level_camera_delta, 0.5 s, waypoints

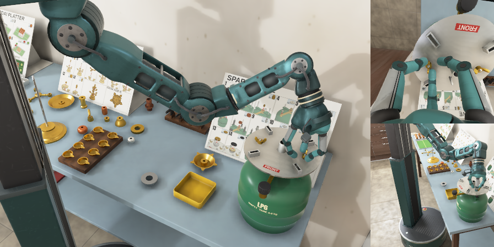R 317 649 723, 0 100 0, -58 0 81, 24, tips 0 -20 153, 18 10 153, -17 10 153. Base. Camera 928, 0 61 80, 100 0 0

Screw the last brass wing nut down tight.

R500500503500535500501t500500499i500500500m500500499
